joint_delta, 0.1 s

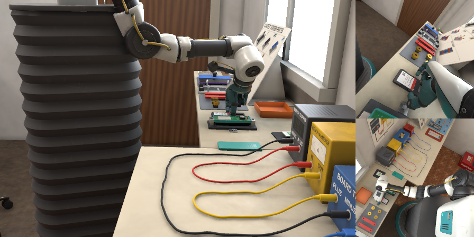R joints 16 -2 74 35 -85 -74, 431 -105 785, -9 3 -100, 26 97 1, 33, tips 16 15 114, 15 82 116, 6 44 73, -10 40 63, -21 39 58. Torso joints 457. Base. Camera -32 -1178 1144, 25 92 -31, 97 -25 2

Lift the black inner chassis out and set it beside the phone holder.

R492502535501475516513t496488502i500503502m500499501r500500501l500500500 B500500500
